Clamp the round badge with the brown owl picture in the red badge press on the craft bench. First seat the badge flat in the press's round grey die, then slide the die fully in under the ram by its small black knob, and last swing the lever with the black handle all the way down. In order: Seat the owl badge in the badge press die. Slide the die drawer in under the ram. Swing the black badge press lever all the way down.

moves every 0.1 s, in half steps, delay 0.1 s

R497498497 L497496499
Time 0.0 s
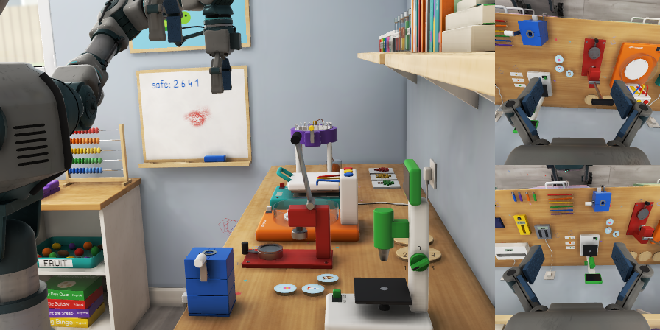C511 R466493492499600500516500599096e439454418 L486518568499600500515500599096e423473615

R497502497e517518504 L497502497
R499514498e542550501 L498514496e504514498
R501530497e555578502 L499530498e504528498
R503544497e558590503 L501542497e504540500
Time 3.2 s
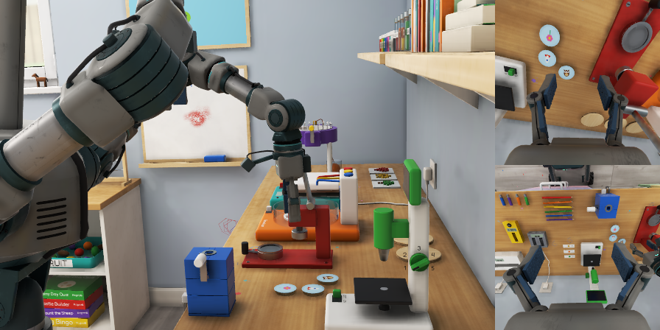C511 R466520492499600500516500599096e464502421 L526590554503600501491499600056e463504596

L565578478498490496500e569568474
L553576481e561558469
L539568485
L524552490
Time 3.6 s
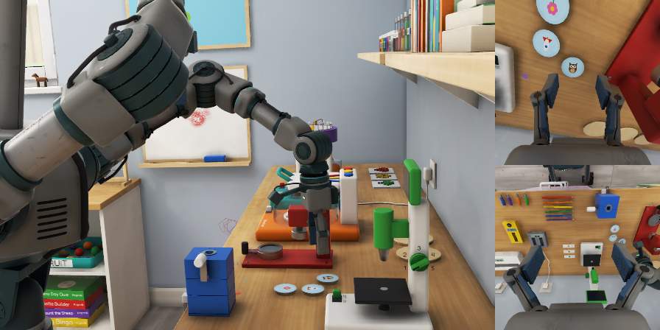C511 R466520492499600500516500599096e464502421 L538607550504600501487499599056e476515589

L510534493
L503516497
hold
hold
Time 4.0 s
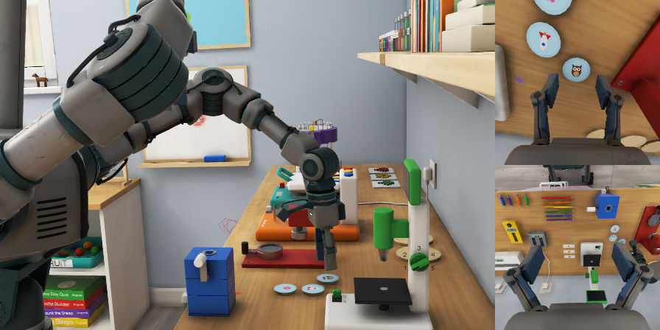C511 R466520492499600500516500599096e464502421 L539613549505600501487500599056e478518588

hold
hold
L497496499
L495492498
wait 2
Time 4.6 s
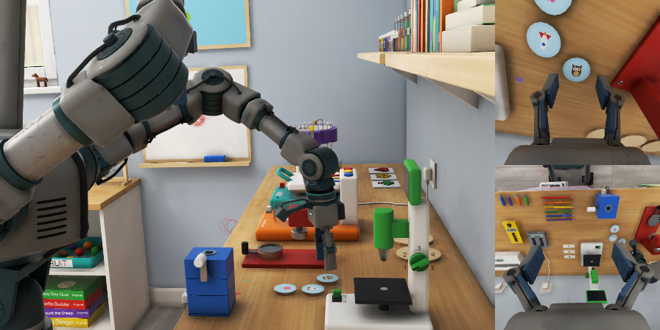C511 R466520492499600500516500599096e464502421 L539612549505600501487500599056e478518588

hold
L502506499
L504516498499498498500
L501524497
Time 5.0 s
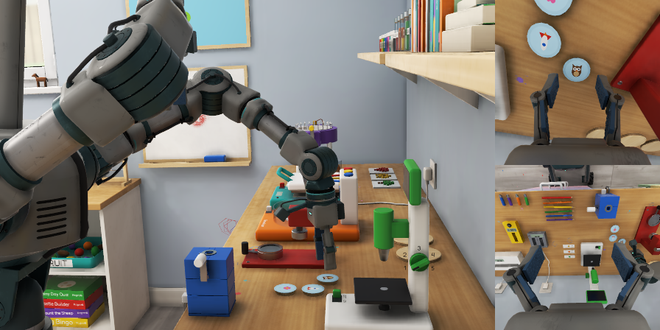C511 R466520492499600500516500599096e464502421 L540613549505600501487500599056e479519587

L499526498
L499522498
L497518499
L497512499
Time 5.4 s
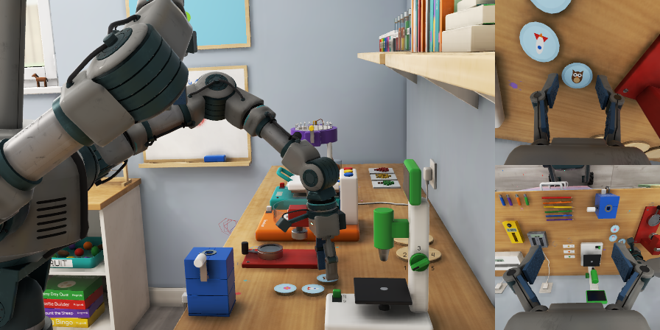C511 R466520492499600500516500599096e464502421 L540619549505600501486500599056e481522586

L497508499
hold
hold
L497496499500500500483
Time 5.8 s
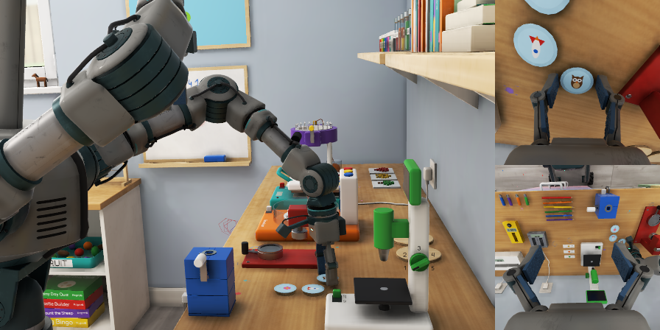C511 R466520492499600500516500599096e464502421 L540621549506600501486500599056e481522586

hold
hold
hold
L497494497
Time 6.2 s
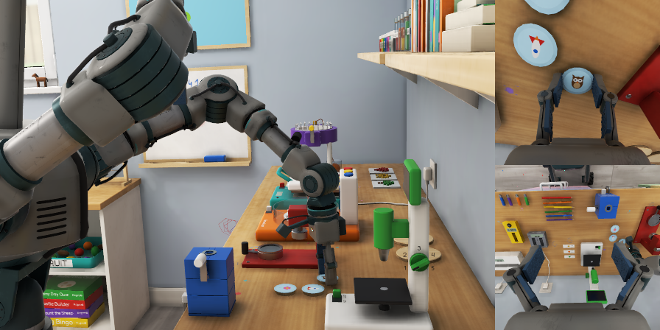C511 R466520492499600500516500599096e464502421 L540621549506600501486500599043e481522586

L495480498500500500495
L488462503
L466450513500504500500
L440446522500510500500
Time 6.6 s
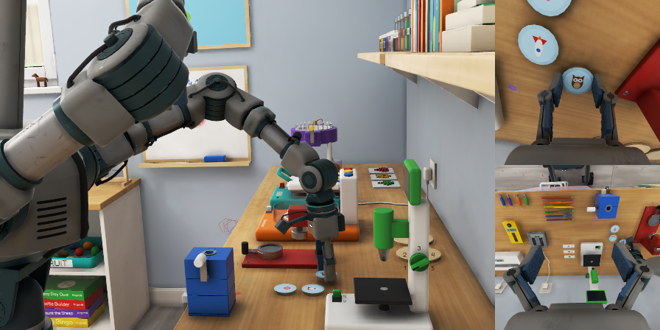C511 R466520492499600500516500599096e464502421 L538617550506600500486500599043e477518590

L421456535500514500500
L413470545501518502500
L411482557501520502500
L421486568503522501500
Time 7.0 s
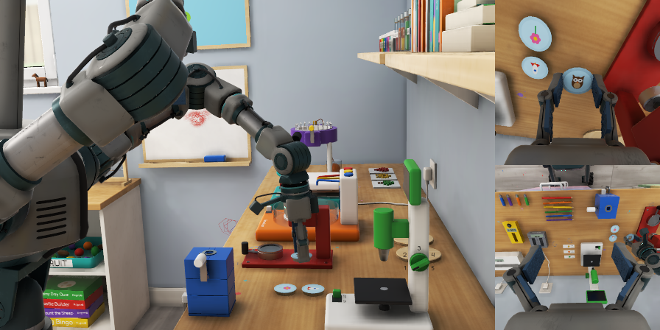C511 R466520492499600500516500599096e464502421 L522609558506600499498501600043e461515606

L438486582503522501500
L454488590501520502500
L473494588501514502500
L489500579503510501500
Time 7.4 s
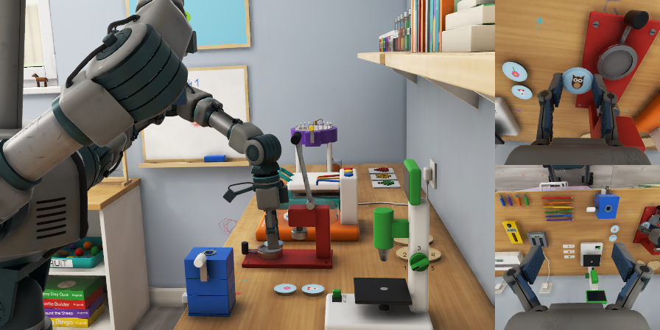C511 R466520492499600500516500599096e464502421 L510607576506600497513502599043e443526621

L496506556
L499510533
L498504516
hold
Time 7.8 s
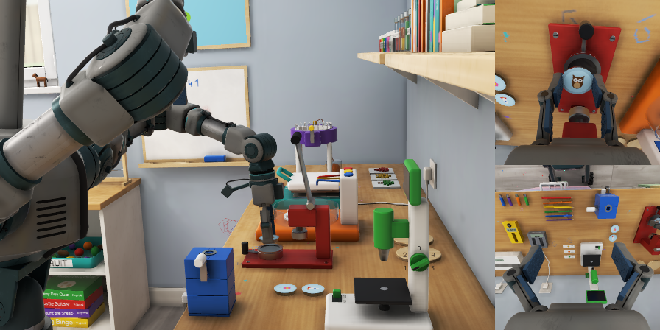C511 R466520492499600500516500599096e464502421 L510609587506600498516501599043e439531624

L497496499
hold
L497496499
hold
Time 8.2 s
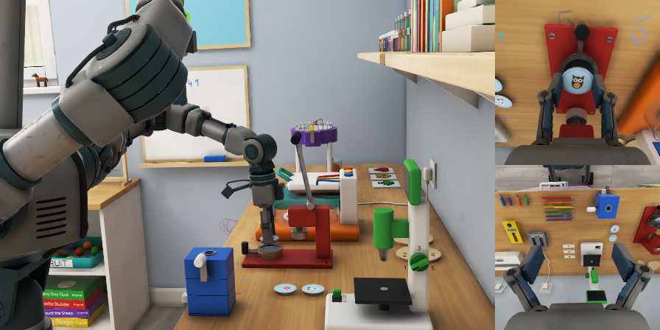C511 R466520492499600500516500599096e464502421 L510609587506600499516500599043e439531624

L498504501
L499512503
L499516503
L496514502
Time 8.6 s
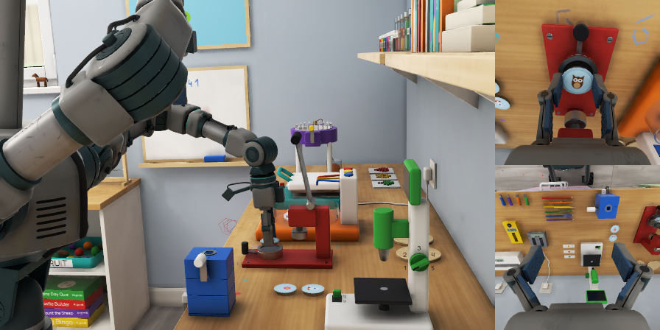C511 R466520492499600500516500599096e464502421 L510612588505600499516501599043e440531624

L497510499
L497506499500500500513
L497500499
hold
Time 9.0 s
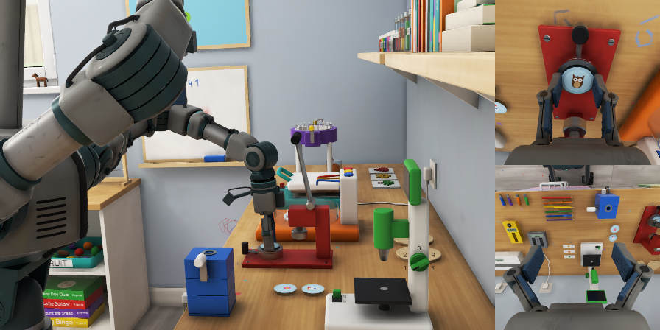C511 R466520492499600500516500599096e464502421 L510614588505600499516500599056e440531624

hold
hold
hold
L489484500501500497500
L482474504500500496497e474514511
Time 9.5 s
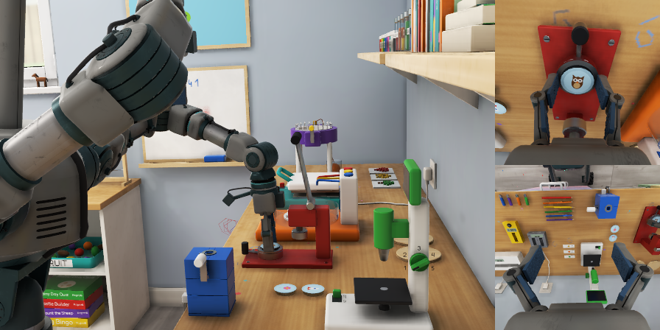C511 R466520492499600500516500599096e464502421 L509613588506600499516500599056e439532624

L474478505499500494500e460526518
L470488502500502491500e461522515
L469494498500502489500e461496511
L465494500500502489500e466462502
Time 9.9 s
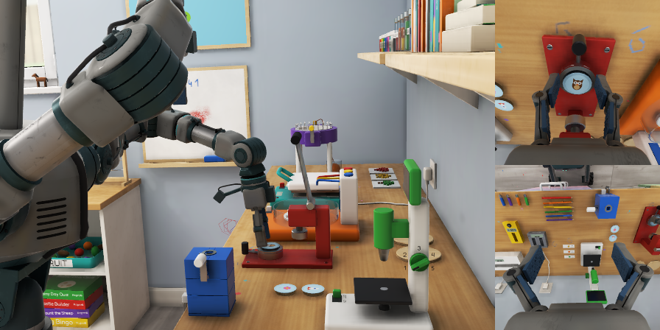C511 R466520492499600500516500599096e464502421 L504611589513599498517500599053e430534627

L464498503500502489484e469442494
L458510503498500486500
L456520504495500485485
L467520504497500488500
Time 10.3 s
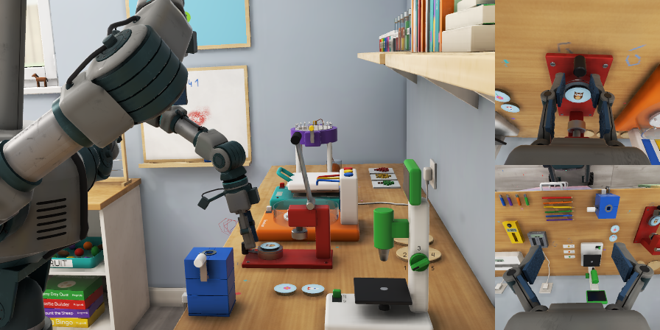C511 R466520492499600500516500599096e464503421 L496613590523597496517499599030e422520625

L481516502
L493508499
hold
hold
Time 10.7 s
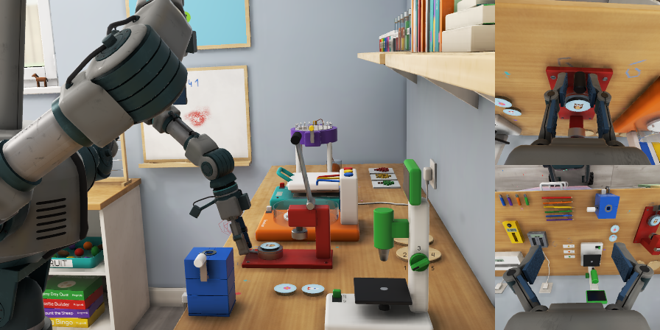C511 R466520492499600500516500599096e464503421 L494616590525597496517499599030e422519625

L497496499500500500483
L497496499
hold
hold
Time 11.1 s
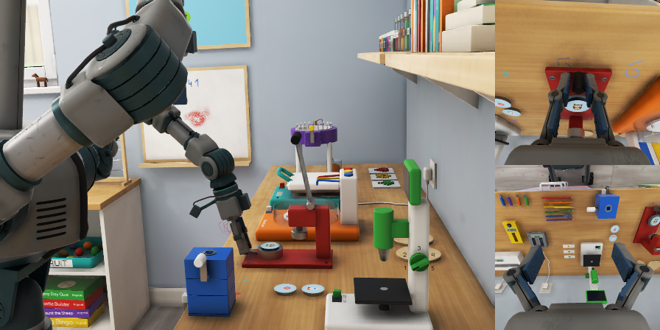C511 R466520493499600500516500599096e464503421 L494616591525597497517499599018e422519625

hold
hold
L499496492499502498494
L509496492
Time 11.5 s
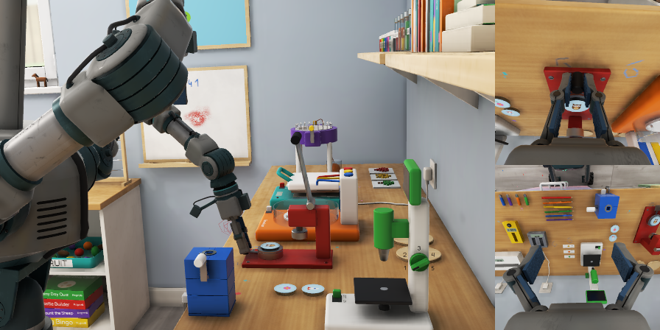C511 R466520492499600500516500599096e464503421 L494616591526597497517499599018e422519625

L525496487
L542496486
L552496484
L552496484
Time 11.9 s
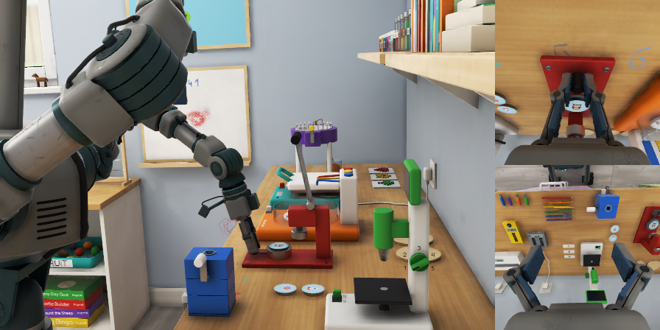C511 R466520492499600500516500599096e464503421 L502616590525597497517499599018e426528627

L546496486
L536494488497500499500
L528494490
L521494493
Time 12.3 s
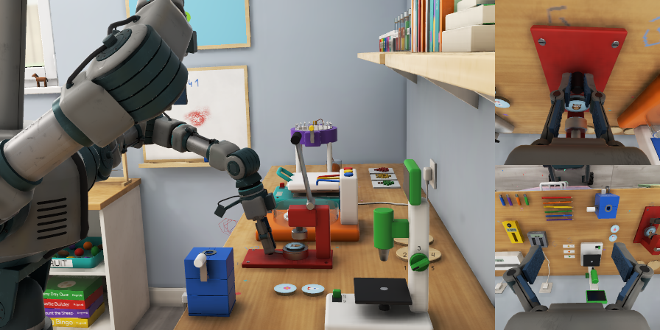C511 R466520492499600500516500599096e464503421 L511616588525597497517499598018e430543629

L515494494
hold
hold
hold
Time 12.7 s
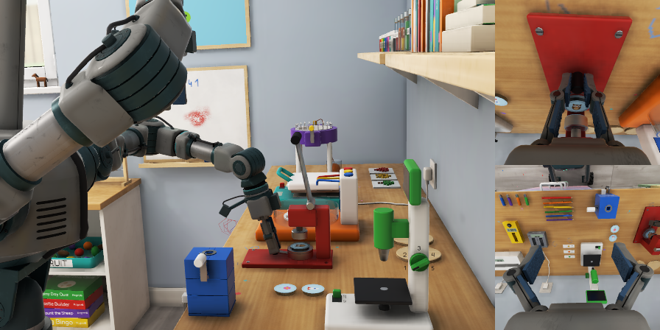C511 R466520492499600500516500599096e464503421 L512616588525597496517499598018e431548628

L505494496498500496516
R498498496
hold
hold
L493492499500500500506
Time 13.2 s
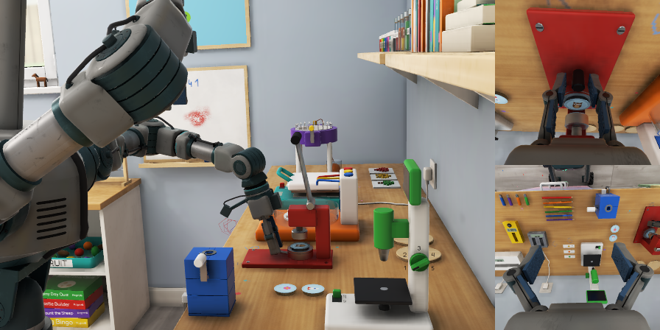C511 R466520492499600500516500599096e464503421 L513616587526597496518500598034e431548628

L487476501
L486456502500500500526
L485428500
L487406501500500500540
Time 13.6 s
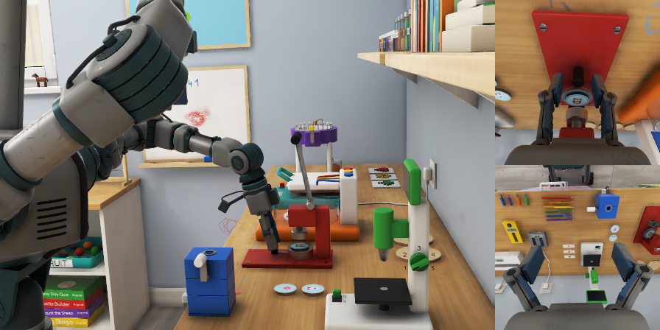C511 R466520492499600500516500599096e464503421 L511610587526597496517500598056e429538628

L494394501502500504529
L500392500501500506513e505492498
L503398501502500510500e518482492
L505402502502500514500e529450481
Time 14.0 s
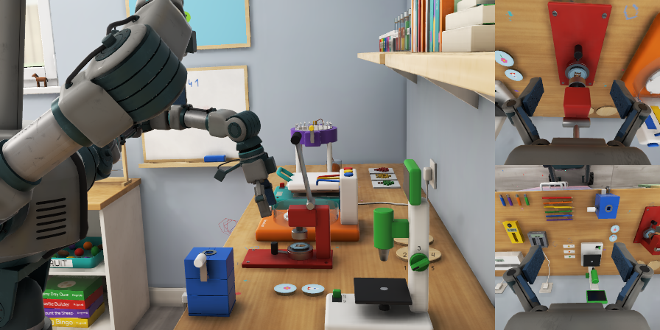C511 R466520492499600500516500599096e464503421 L511588588523597496517500599096e428530627

L510404498502500519500e536416467
L517398495504500520500e543398453
L527398492504500518500e550400441
L538404492503500516500e557416436
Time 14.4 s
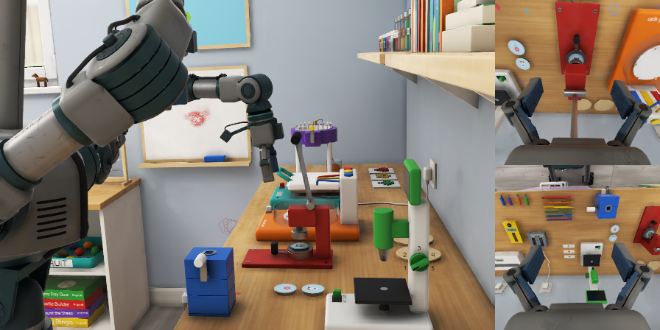C511 R466520492499600500516500599096e464503421 L514566587510600499517499599096e436510618

L544422491502500514500
L546444491502500510500
L541468493
L531484495500500500500
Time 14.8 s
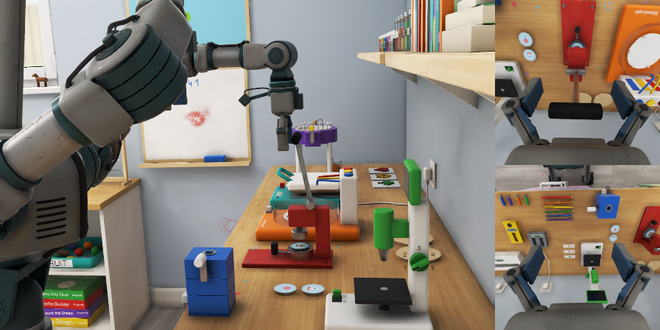C511 R466520492499600500516500599096e464502421 L524552585500600500518500598096e447500606

L514492498500500500500
hold
L497496499
hold
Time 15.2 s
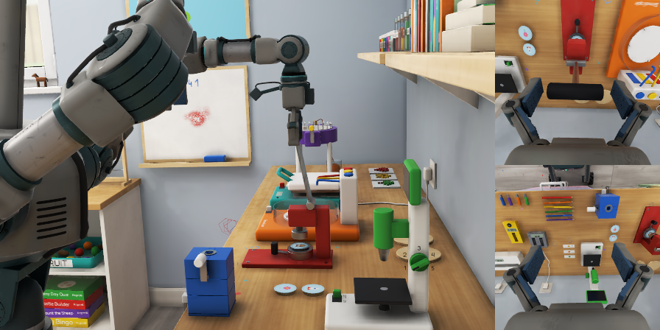C511 R466520492499600500516500599096e464502421 L528551585500600500518500598096e450500604

L497496499500500500484
L498496496500498500500
L497496493
hold
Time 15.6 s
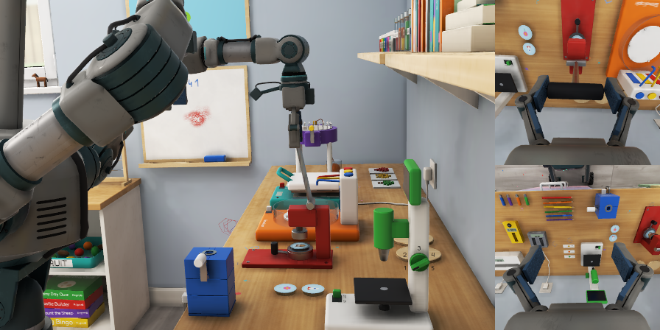C511 R466520492499600500516500599096e464502421 L528551584500600500517500599080e450499604

hold
L497496499501500497470
hold
L497496497500500500500
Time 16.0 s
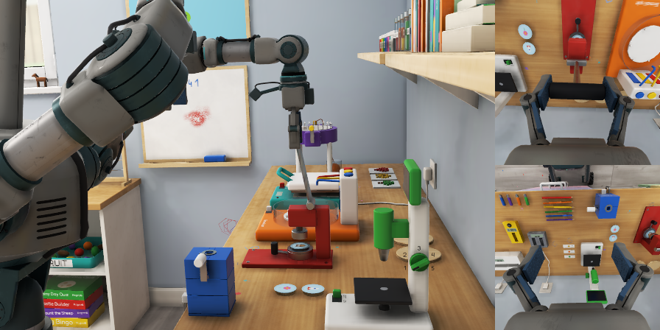C511 R466520492499600500516500599096e464502421 L528551584501600500517500599070e449499604

hold
hold
L485498500500500496500
L471502504498500490500
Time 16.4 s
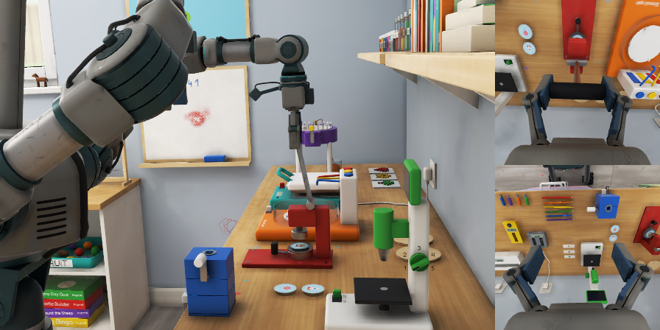C511 R466520492499600500516500599096e464502421 L527551584502600500517500599069e448500605

L447512508497500484500
L429522512497498479500
L432528510497500479500
L447528508497500484500
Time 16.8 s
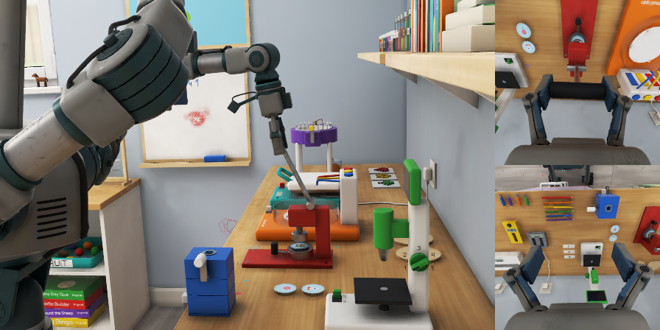C511 R466520492499600500516500599096e464503421 L515556586520598496516500599070e432513620

L457526506499500487500e469596544
L459526505499500487500e492648541
Re501502502 L465526500501500488500e530694519
L470524500501500488500e549692492
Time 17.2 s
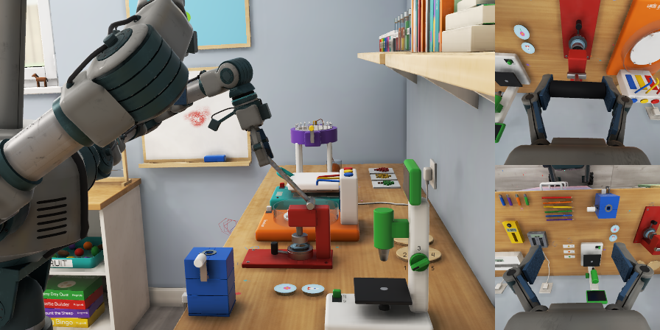C511 R466520492499600500516500599096e464502421 L508562588531595494517501599070e431547628

L470526502500498491500e526640480
L470528502501498493500e499596483
Re505508511 L473528503501498493500e484570488
L473532503500498491500e471564489
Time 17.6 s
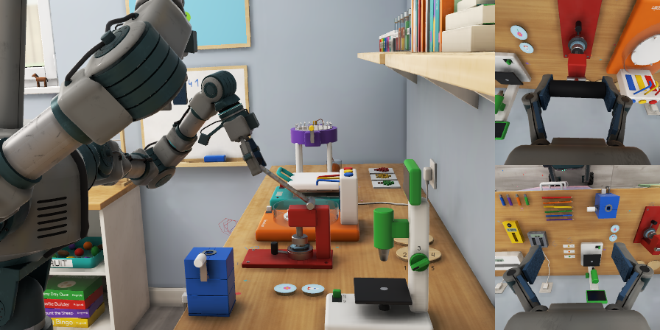C511 R466520492499600500516500599096e464502420 L504568588540591492518500598070e433573624

L471542504499496487500e452572486
L471546504498496486500e439566485
L476542504500496489500e441546491
L482530504499496494500e452524495
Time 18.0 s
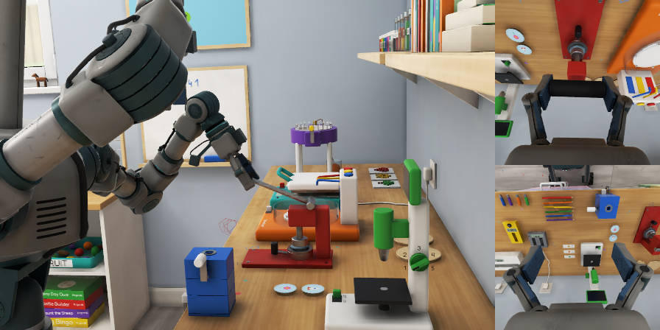C511 R466520492499600500516500599096e464503421 L499577589552585490518500598070e422588620

L486524502500496496500e460520494
L486522504500496496500e466516493
L488520503501496497500e468512497
L488514503502496499500e476504500
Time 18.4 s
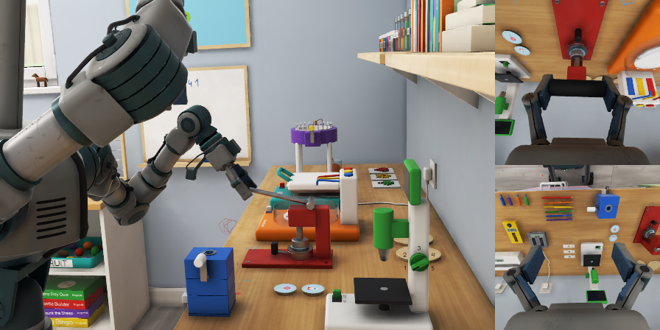C511 R466520492499600500516500599096e464503421 L498581589557581489518500598069e415593619

L488512503
L488512503502496504500
hold
hold
L493496503502496510500e502464519
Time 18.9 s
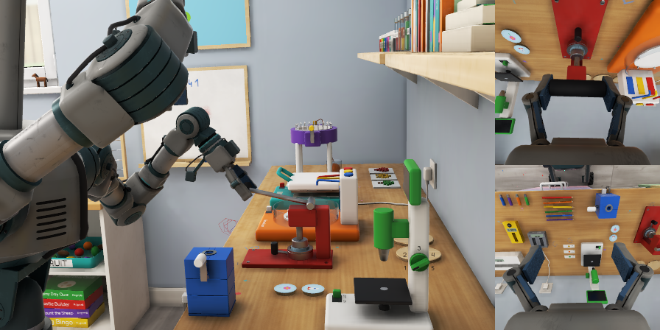C511 R466520492499600501516500599096e464503421 L498581589558581489518500598069e414593619

L498478501504496518500e515424539
L508452499505496526500e543384549
L522428495507498530500e566348545
L538414492507498530500
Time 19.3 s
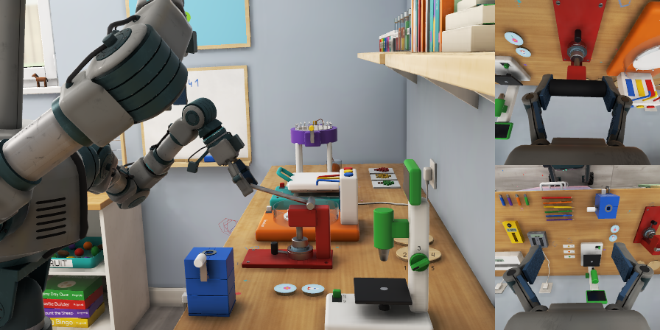C511 R466520492499600500516500599096e464502421 L500575589545589492517500598069e422569627

L550416489507498530500
L561424489505500531500
L567434488505500531500
L571446486504498529500
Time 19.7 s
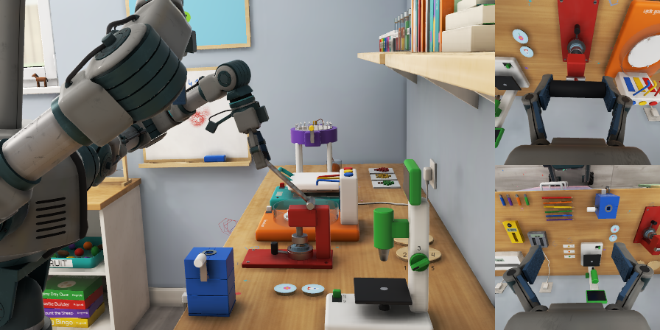C511 R466520492499600500516500599096e464502421 L511559587522598498517499599070e436527624

L571458486502498525500
L558470488502498519500
L540482491500498511516
L520490496
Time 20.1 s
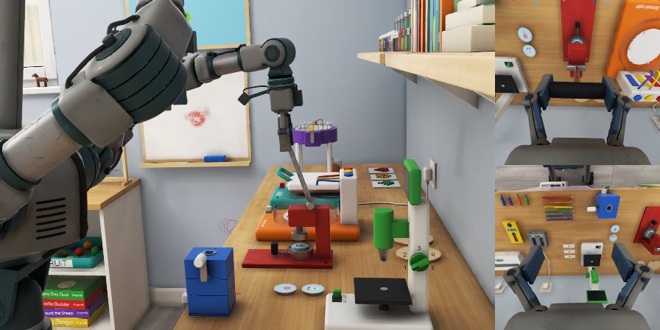C511 R466520492499600500516500599096e464502421 L525551584502600500517499598070e450509611

L504494498499498498500
L499496498
hold
hold
